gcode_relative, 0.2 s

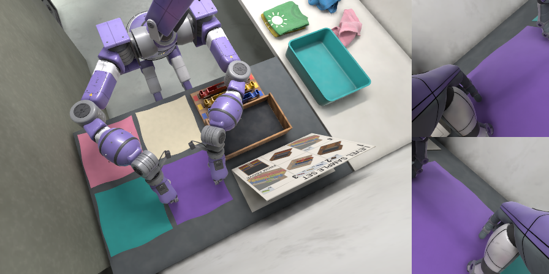R 714 -234 15, 1 0 -100, 99 12 1, 28, tips 15 17 124, 15 76 126, 6 44 74, -10 40 66. L 722 -41 15, 1 0 -100, -99 16 -1, 27, tips 15 -18 124, 15 -76 125, 7 -44 75, -10 -40 66. Base. Camera 818 -165 933, -27 17 -95, 43 90 4

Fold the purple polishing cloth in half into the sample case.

T1 G91 G1 X-0.2 Y0.0 Z-0.5 A0.0 B0.0 C0.0 S9.3
T1 M100 (thumb) -0.1 6.4 -0.1
T1 M100 (index) 0.0 -11.1 0.0
T2 G91 G1 X0.0 Y0.0 Z0.0 A0.0 B0.0 C0.0 S14.4
T2 M100 (thumb) 0.0 -11.3 -0.3
T2 M100 (index) 0.0 11.0 0.0
